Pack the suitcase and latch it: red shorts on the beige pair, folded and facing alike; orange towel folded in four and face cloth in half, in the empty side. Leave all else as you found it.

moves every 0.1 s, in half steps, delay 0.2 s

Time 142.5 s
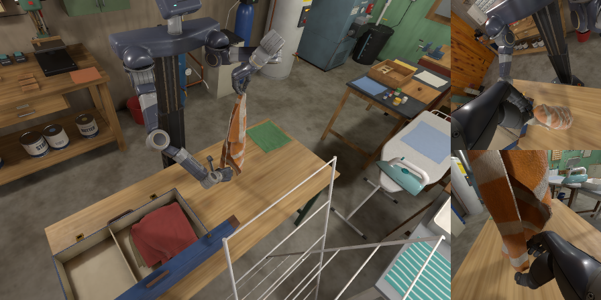C547 R518776462482574565597500526046t515516625i521577626m504577625r487578622l472580609e441698440 L530647472513599498598486487000t517462625i521447626m505451626r487453622l473451609e568630529

Rt500504500i500494500m500495500r500495500l500495500
Rt500505500i500494500m500495500r500495500l500495500
Rt500505500i500494500m500495500r500495500l500495500
Rt500505500i500494500m500495500r500495500l500495500
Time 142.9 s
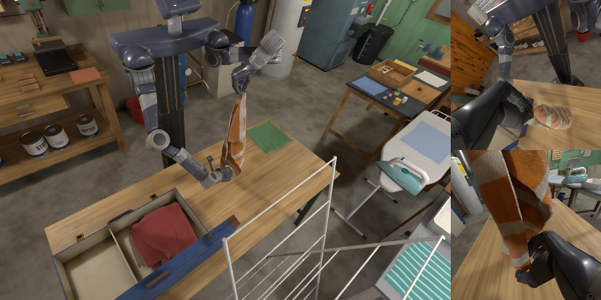C547 R518776462482574565597500526036t515520625i521570626m504571625r487573622l472574609e441698440 L530647472513599498598486487000t517462625i521447626m505451626r487453622l473451609e568630529

Rt500505500i500494500m500495500r500495500l500495500
Rt500505500i500494500m500495500r500495500l500495500
Rt500506500i500494500m500495500r500495500l500495500
Rt500506499i500494499m500495500r500495500l500495500
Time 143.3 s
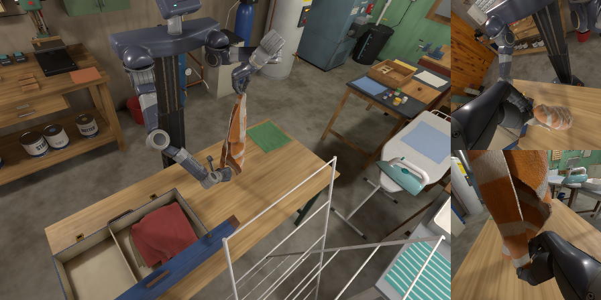C547 R518776462482574565597500526023t515526625i521563626m504565625r487566622l472568609e441698440 L530647472513599498598486487000t517462625i521447626m505451626r487453622l473451609e568630529

Rt500505499i500494499m500495500r500495500l500495500
Rt500505500i500494500m500495500r500495500l500495500
Rm500495500r500495500l500494500
Rt500503500i500495500m500495500r500495500l500494500
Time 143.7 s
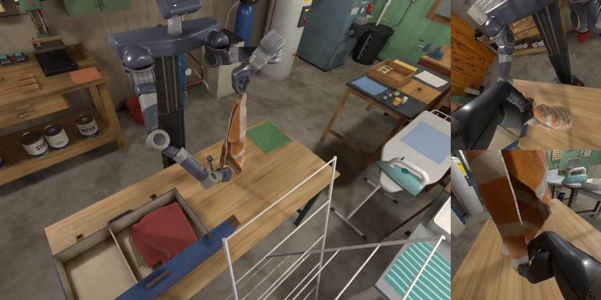C547 R518776462482574565597500526010t515532624i521556625m504559625r487560622l472562609e441698440 L530647472513599498598486487000t517462625i521447626m505451626r487453622l473451609e568630529

Rt500505500i500494499m500495500r500495500l501494500
Rt499505500i500494499m500495500r500494500l501494500
Rt500506500m500495500r500494500l500494500
Rt500508499m500495500r500494500l500495500
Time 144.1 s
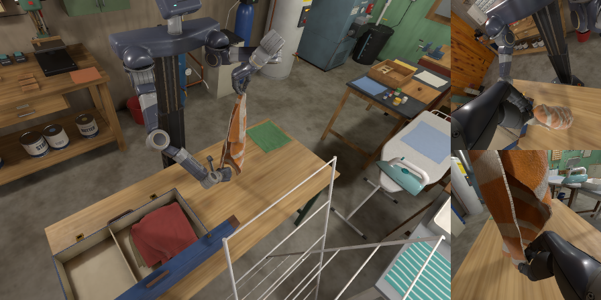C547 R518776462482574565597500526003t515534625i521552626m504553625r487554622l472555609e441698440 L530647472513599498598486487000t517462625i521447626m505451626r487453622l473451609e568630529

Rt501511497i499494498m500498499
Rt502526490i498485494m501494497
Rt505539480i497478489m501490494
Rt506543477i495475488m501489494
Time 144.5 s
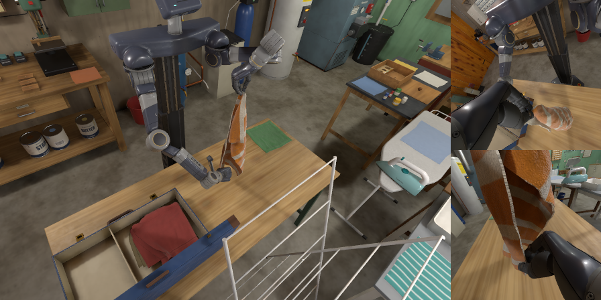C547 R518776462482574565597500526000t515535626i522551626m504550626r487548622l472549610e441698440 L530647472513599498598486487000t517462625i521447626m505451626r487453622l473451609e568630529

hold
Rt507540478
Rt507540478m501488494
hold
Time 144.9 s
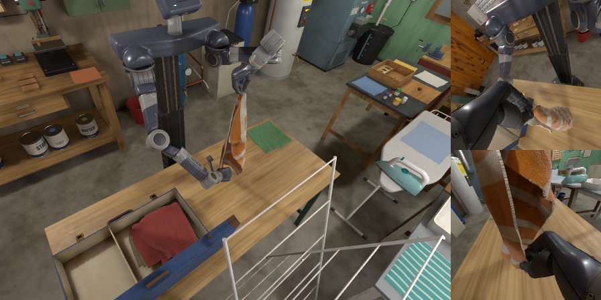C547 R518776462482574565597500526000t513539625i522550626m504550625r487547622l472549609e441698440 L530647472513599498598486487000t517462625i521447626m505451626r487453622l473451609e568630529

hold
Rt507541478
hold
hold
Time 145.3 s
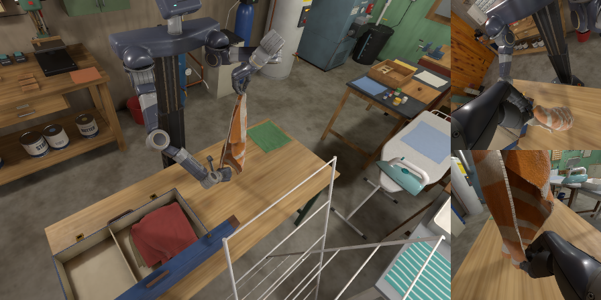C547 R518776462482574565597500526000t513539625i522550626m504550625r487547622l472549609e441698439 L530647472513599498598486487000t517462625i521447626m505451626r487453622l473451609e568630529

hold
hold
hold
hold
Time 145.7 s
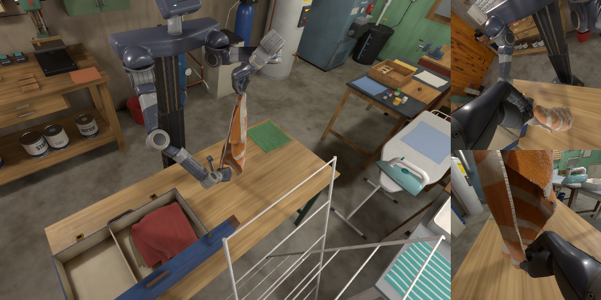C547 R518776462482574565597500526000t513539625i522550626m503550626r487547622l472549609e441698439 L530647472513599498598486487000t517462625i521447626m505451626r487453622l473451609e568630529

hold
hold
hold
hold
hold
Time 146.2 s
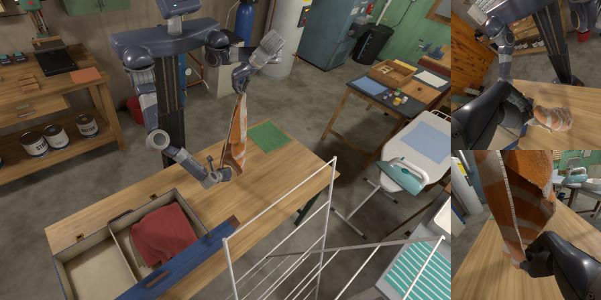C547 R518776462482574565597500526000t513539625i522550626m503550626r487547622l472549609e441698439 L530647472513599498598486487000t517462625i521447626m505451626r487453622l473451609e568630529

hold
hold
hold
hold
